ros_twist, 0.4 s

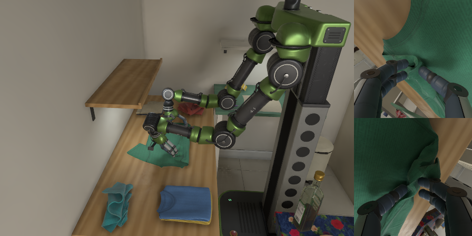R 489 -153 31, -62 0 -78, -70 -46 55, 18, tips 0 -18 145, 12 17 146, -12 17 146. L 526 99 36, -59 1 -81, 60 -66 -45, 17, tips 0 18 145, 12 -16 147, -12 -17 147. Base. Camera 395 1179 891, 8 -86 -51, -100 -9 -1

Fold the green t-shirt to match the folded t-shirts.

right_twist: {linear: {x: -0.001, y: 0.002, z: 0.003}, angular: {x: 0.00, y: 0.00, z: 0.00}}
right_gripper: {position: 0.005}
right_thumb: {thumb_x: 0.000, thumb_y: 0.024, thumb_z: -0.008}
right_index: {index_x: 0.000, index_y: -0.018, index_z: -0.002}
right_middle: {middle_x: 0.000, middle_y: -0.018, middle_z: -0.002}
left_twist: {linear: {x: 0.003, y: -0.001, z: 0.004}, angular: {x: 0.00, y: 0.00, z: 0.00}}
left_gripper: {position: 0.019}
left_thumb: {thumb_x: 0.000, thumb_y: -0.005, thumb_z: 0.000}
left_index: {index_x: 0.000, index_y: 0.000, index_z: 0.000}
left_middle: {middle_x: 0.000, middle_y: 0.004, middle_z: -0.002}
cmd_vel: {linear: {x: 0.000, y: 0.000}, angular: {z: 0.000}}
